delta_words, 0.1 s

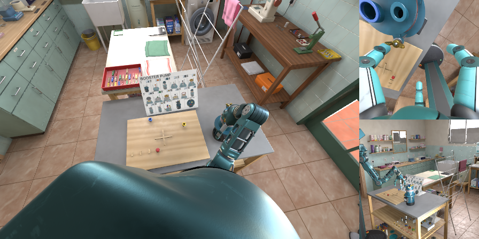R 247 617 340, 0 100 0, 14 0 -99, 131, tips 0 -75 152, 63 36 153, -63 37 152. Base. Head 34 57. Camera 899, 0 84 54, 100 0 0

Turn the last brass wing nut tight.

R right 15 down 1 away 8 tipaway 0 open 2t500498499i500500500m500500500 B500500500
